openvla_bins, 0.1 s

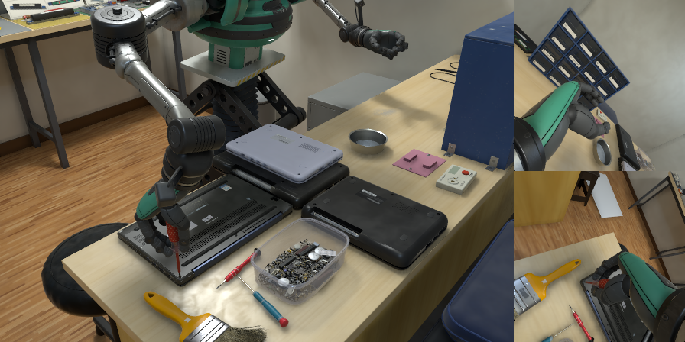R -136 125 768, 25 81 53, -94 9 32, 10, tips 15 32 124, 23 58 125, 5 56 125, -10 44 56, -22 42 50. L 374 -357 1318, -19 52 -83, -98 -5 20, 42, tips 15 -18 124, 23 -75 126, 6 -75 125, -10 -40 66, -21 -39 60. Base. Camera 584, -2 -86 -51

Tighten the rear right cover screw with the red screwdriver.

128 127 128 128 133 131 2 128 128 128 128 128 128 128 128 128 128 128 128 128 128 128 128 128 128 128 128 128 112 128 128 128 128 128 128 128 128 128 128 128 128 128 128 128 128 128 128
